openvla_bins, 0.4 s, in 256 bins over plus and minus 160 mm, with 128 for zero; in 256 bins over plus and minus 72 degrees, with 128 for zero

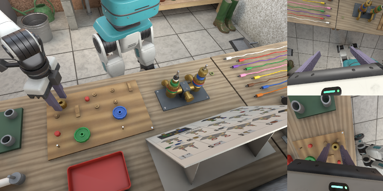R -305 23 618, -6 56 83, 3 -83 56, 44. L 306 -468 638, -6 56 83, -82 45 -36, 128. Base. Camera 1429, 6 -56 -83

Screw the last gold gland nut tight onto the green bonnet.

128 132 134 128 128 128 87 128 128 128 128 128 128 255 128 128 128
